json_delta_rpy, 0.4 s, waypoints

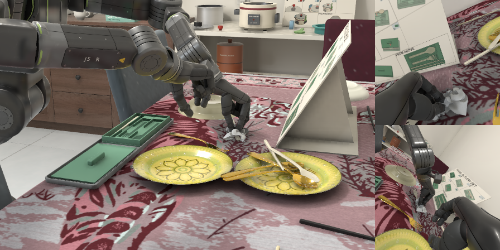R 460 -254 887, 21 27 -94, 58 74 34, 25, tips 15 27 124, 24 67 125, 6 67 125, -10 40 66, -22 39 60. L 564 -69 767, 2 -18 -98, -99 -10 0, 0, tips 15 -40 125, 25 -50 126, 3 -45 124, -10 -43 56, -22 -42 51. Base. Camera 479 -1302 1197, -3 95 -32, 100 3 -1

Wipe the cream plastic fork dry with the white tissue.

{"right": {"position": {"x": 0.0, "y": 0.1, "z": 0.3}, "thumb": {"thumb_x": 0.1, "thumb_y": 0.6, "thumb_z": 0.1}, "index": {"index_x": 0.0, "index_y": -0.1, "index_z": 0.0}, "middle": {"middle_x": 0.0, "middle_y": 0.4, "middle_z": -0.2}, "ring": {"ring_x": 0.0, "ring_y": 0.1, "ring_z": 0.1}, "little": {"little_x": 0.3, "little_y": -0.1, "little_z": -0.1}}, "left": {"position": {"x": -2.5, "y": 24.3, "z": -0.1}, "rotation": {"roll": 0.1, "pitch": 0.1, "yaw": 0.0}, "thumb": {"thumb_x": 0.8, "thumb_y": -16.3, "thumb_z": -5.4}, "index": {"index_x": -3.6, "index_y": 8.7, "index_z": -3.6}, "middle": {"middle_x": 2.3, "middle_y": 4.8, "middle_z": -2.3}, "ring": {"ring_x": -0.1, "ring_y": -0.1, "ring_z": -0.4}, "little": {"little_x": 0.7, "little_y": 0.7, "little_z": 0.2}}, "base": {"forward": 0.0, "left": -0.1, "turn_left": 0.0}}
